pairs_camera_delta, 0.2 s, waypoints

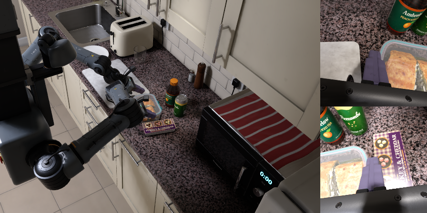R -38 46 1740, 68 31 67, 32 69 -65, 0. L -102 -86 1870, 68 33 65, 34 65 -68, 0. Base. Camera 1318, 7 -72 -69

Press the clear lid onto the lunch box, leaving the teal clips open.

R: position x=+0 y=-2 z=+4 rotation rx=+0.5 ry=-0.4 rz=+0.0 grip=+1 | L: position x=+3 y=+3 z=-1 rotation rx=-0.5 ry=+0.2 rz=+0.1 grip=+1 | base forward=+0 left=+0 turn_left=+0.0
